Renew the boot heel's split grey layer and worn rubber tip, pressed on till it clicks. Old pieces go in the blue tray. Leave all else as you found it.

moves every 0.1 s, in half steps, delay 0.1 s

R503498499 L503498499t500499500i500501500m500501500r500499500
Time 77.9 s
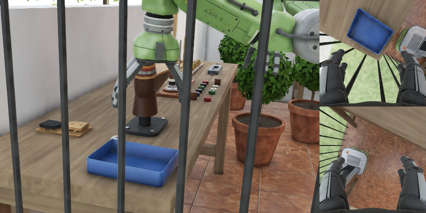C516 R584550555486599491482507598126t518426647i518574647m482574647r482426647e648516515 L495551441494599512598504518126t518574647i518426647m482426647r482574647e573512426

R497494503502498501500 L509496503499502502500t500494500i500506500m500506500r500494500
R491486510503494503500 L520494511501502504500t500488500i500512500m500512500r500488500
R475476519505488504500 L537492523499506510500t500489500i500512500m500512500r500488500
R454466531509482505500 L559486538497512516500t500491500i500511500m500511500r500489500
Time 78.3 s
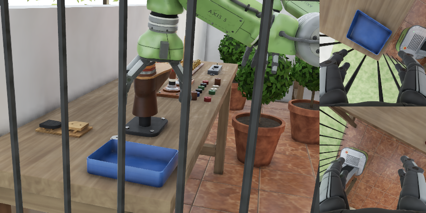C516 R580548557485599492477504597126t518426647i518574647m482574647r482426647e645515517 L499550443490599512598508516109t518563647i518437647m482437647r482563647e577516427

R434456535512476508500 L577482548498516518500t500494500i500511500m500511500r500489500
R420450533514470509500 L587480556498518520500t500495500i500511500m500511500r500489500
R410450519516466508500 L590480559496520520500t500495500i500511500m500511500r500489500
R405454500516464508500 L591480557496522518500t500493500i500504500m500504500r500496500
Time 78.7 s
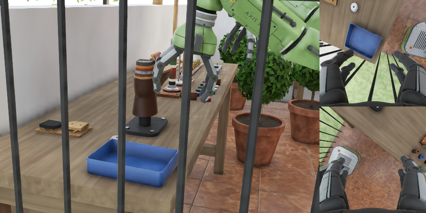C516 R563538564481598498456493590126t518426647i518574647m482574647r482426647e632511526 L516545455476596511597524502089t518555647i518450647m482450647r482550647e595525430

R418460473516464509500 L591480557498522512500t500492500i500504500m500504500r500496500
R444468446514462509500 L591480557498520506500t500501500
R479476422513460506500 L591478557500520500500t500492500i500520498m500520498r500480498
R513480403513458506500e539496464 L591478557501522496500t500499500i500501500m500501500r500499500e517502506
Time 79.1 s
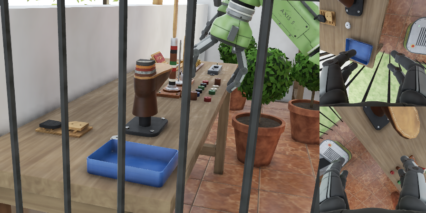C516 R550531554476597503433482572126t518426647i518574647m482574647r482426647e626509526 L536541469472595514594530487076t518550647i518458647m482458647r482542647e608529432

R536486404513458506500 L591478557503524492500t500494500i500504500m500504500r500496500
R545490420513464504500 L591478557503524491500t500500499i500491500m500491500r500509500
R538496441509474503500 L591478557503524492500
R525500464506482502500 L588480558502524494500i500495500m500495500r500505500
